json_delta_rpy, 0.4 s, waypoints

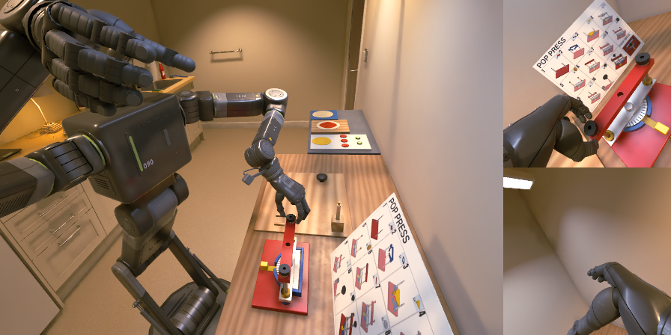R 492 -272 685, 85 35 -39, 45 -88 18, 96, tips 15 -12 123, 21 106 124, 4 106 125, -13 107 122, -28 104 102. L 439 133 154, 0 0 -100, -100 5 0, 39, tips 14 -20 124, 24 -74 125, 6 -74 125, -10 -40 66, -21 -39 59. Base. Camera 693 -460 716, -47 73 -50, 87 49 -10

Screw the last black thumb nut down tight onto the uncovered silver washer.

{"right": {"position": {"x": -0.1, "y": 0.0, "z": 0.2}, "rotation": {"roll": 0.1, "pitch": 0.0, "yaw": 0.0}}, "left": {"position": {"x": 0.4, "y": -1.4, "z": 0.3}, "rotation": {"roll": 0.0, "pitch": 0.0, "yaw": 0.1}, "grip": 0.41, "thumb": {"thumb_x": 0.5, "thumb_y": 0.3, "thumb_z": 0.0}, "index": {"index_x": -0.1, "index_y": 0.5, "index_z": 0.1}, "middle": {"middle_x": 0.3, "middle_y": 0.5, "middle_z": -0.3}, "ring": {"ring_x": -0.1, "ring_y": -0.1, "ring_z": -0.3}, "little": {"little_x": 0.3, "little_y": 0.1, "little_z": 0.0}}, "base": {"forward": 0.0, "left": -0.2, "turn_left": 0.0}}
